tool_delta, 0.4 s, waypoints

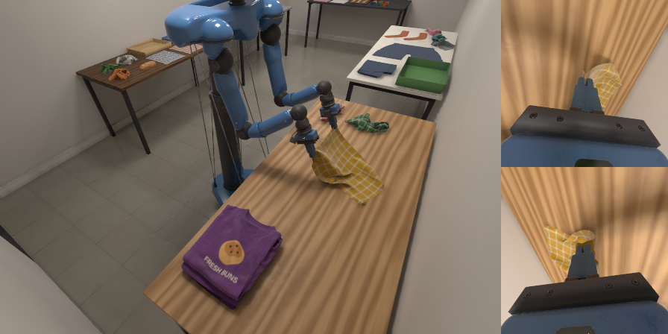R 272 816 947, 35 91 -24, -75 42 51, 2. L 433 817 1180, 35 91 -24, 75 -42 -51, 3. Base. Camera 1798, -3 68 73, 100 4 0

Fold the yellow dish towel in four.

R500501499500500500498 L499499499500500500497 B393500499
